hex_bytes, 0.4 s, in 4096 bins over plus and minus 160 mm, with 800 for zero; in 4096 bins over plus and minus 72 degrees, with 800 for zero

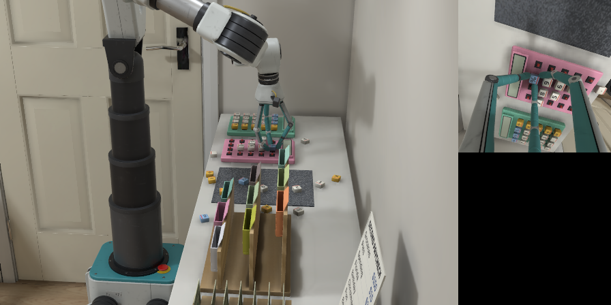R 127 814 1853, 7 100 3, -94 6 33, 22, tips 0 -17 199, 16 9 200, -15 9 199. Base. Camera 853, 0 41 91, 100 0 0

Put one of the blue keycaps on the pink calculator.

80480481E800800800F5B800800800800800800800800800800800800
